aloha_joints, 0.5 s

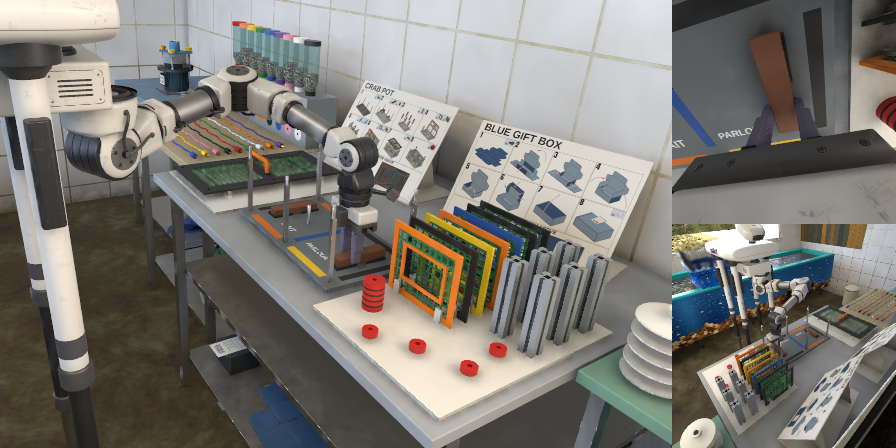R joints -27 102 99 107 82 78 -76, 677 -213 838, 1 0 -100, -4 -100 0, 30. Torso joints 583. Base. Camera 1 -1107 1405, 53 75 -41, 83 -55 6
[-0.463, 1.778, 1.732, 1.871, 1.427, 1.356, -1.334, 0.27, 0.583, 0.000, 0.000, 0.000]

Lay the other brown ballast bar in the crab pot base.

[-0.470, 1.789, 1.716, 1.875, 1.406, 1.368, -1.330, 0.00, 0.583, 0.000, 0.000, 0.000]
